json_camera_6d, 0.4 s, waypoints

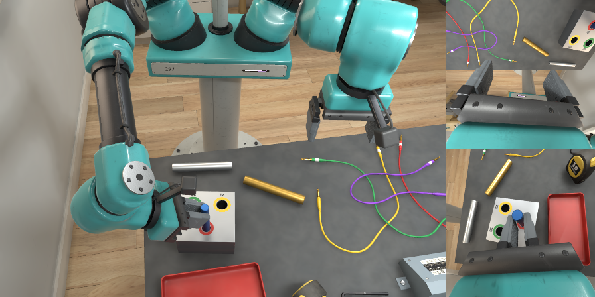R -49 128 681, 74 22 63, 30 74 -60, 15. L 206 -32 617, 0 63 77, -100 -2 1, 94. Camera 732, 0 -63 -77
{"right": {"position": [-0.049, 0.128, 0.681], "rotation": [0.601, -0.636, -0.484, 0.295, 0.740, -0.605], "gripper": 0.015}, "left": {"position": [0.206, -0.032, 0.617], "rotation": [-0.024, 0.773, -0.633, -1.000, -0.022, 0.012], "gripper": 0.094}}

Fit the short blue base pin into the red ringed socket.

{"right": {"position": [-0.049, 0.135, 0.689], "rotation": [0.601, -0.636, -0.484, 0.295, 0.740, -0.605], "gripper": 0.000}, "left": {"position": [0.206, -0.032, 0.617], "rotation": [-0.024, 0.773, -0.633, -1.000, -0.022, 0.012], "gripper": 0.094}}
